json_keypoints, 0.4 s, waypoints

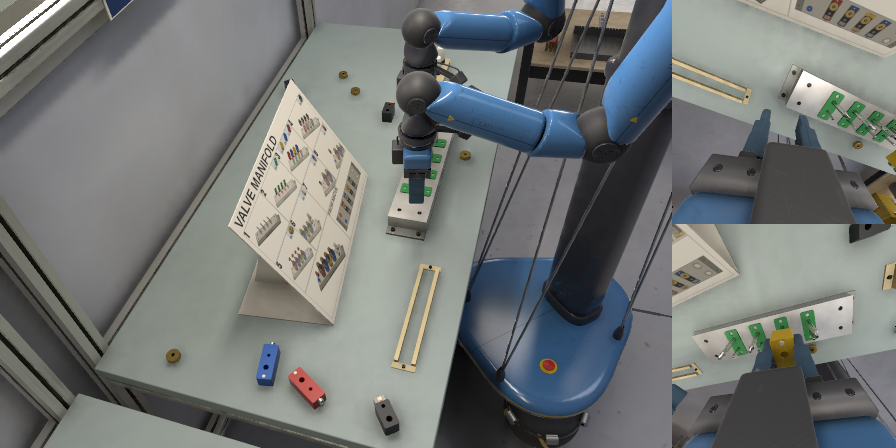R 307 -213 136, 0 -1 -100, -74 -68 0, 28. L 427 -23 141, 0 0 -100, -50 -86 0, 38. Base. Camera 866 688 953, -24 -64 -73, -90 43 -9
{"right": {"points": [306.3, -212.4, 256.1, 324.5, -197.0, 136.1, 289.3, -229.2, 136.1]}, "left": {"points": [426.1, -23.3, 260.8, 412.0, -48.2, 140.7, 441.0, 1.6, 140.8]}, "base": [0.0, 0.0, 0.000]}

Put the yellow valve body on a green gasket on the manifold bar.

{"right": {"points": [303.8, -201.3, 247.6, 310.1, -193.7, 127.5, 296.2, -208.4, 127.6]}, "left": {"points": [426.4, -23.5, 260.7, 412.2, -48.4, 140.6, 441.3, 1.4, 140.7]}, "base": [0.0, 0.1, 0.000]}
